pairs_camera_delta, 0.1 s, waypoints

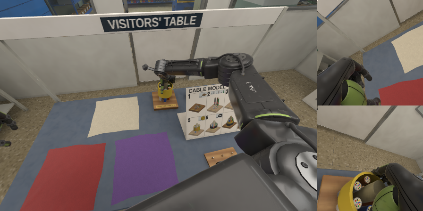R 44 -125 764, 1 66 75, 40 -69 60, 96, tips 14 -13 123, 21 106 124, 4 100 126, -12 96 122, -28 97 106. L -439 85 340, 0 65 76, 39 70 -60, 25, tips 15 -19 124, 15 -74 126, 7 -43 74, -10 -41 66, -21 -39 60. Base. Head -22 50. Camera 1437, 0 -64 -77

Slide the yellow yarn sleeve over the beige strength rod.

R: position x=+0 y=+1 z=+1 rotation rx=+0.5 ry=-0.4 rz=-0.5 grip=-10 thumb thumb_x=+0 thumb_y=+19 thumb_z=+4 index index_x=-1 index_y=-13 index_z=+4 middle middle_x=+0 middle_y=-4 middle_z=-1 ring ring_x=+0 ring_y=+0 ring_z=+0 little little_x=+0 little_y=+0 little_z=+0 | L: position x=+0 y=+0 z=+0 rotation rx=+0.1 ry=-0.2 rz=-0.6 grip=-1 thumb thumb_x=+0 thumb_y=-1 thumb_z=+0 index index_x=+0 index_y=+0 index_z=+0 middle middle_x=+0 middle_y=+0 middle_z=+0 ring ring_x=+0 ring_y=+0 ring_z=+0 little little_x=-1 little_y=-1 little_z=+0 | base forward=+0 left=+1 turn_left=+0.0
